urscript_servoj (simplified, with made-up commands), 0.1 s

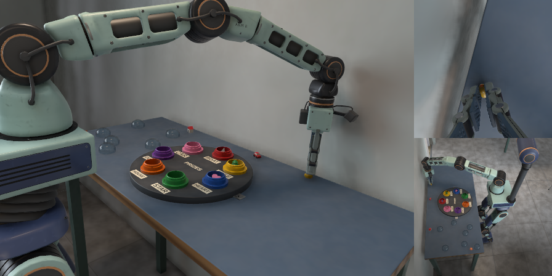R joints 18 73 -14 41 15 67 32, 666 -267 36, 1 0 -100, -86 -50 -1, 10. Torso joints 416. Base. Camera -154 -673 412, 66 68 -33, 73 -69 4
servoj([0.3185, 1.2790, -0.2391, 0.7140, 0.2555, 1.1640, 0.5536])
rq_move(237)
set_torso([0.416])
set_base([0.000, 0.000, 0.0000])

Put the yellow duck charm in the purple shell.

servoj([0.3155, 1.2589, -0.2411, 0.7315, 0.2557, 1.1667, 0.5607])
rq_move(242)
set_base([0.000, 0.000, 0.0001])
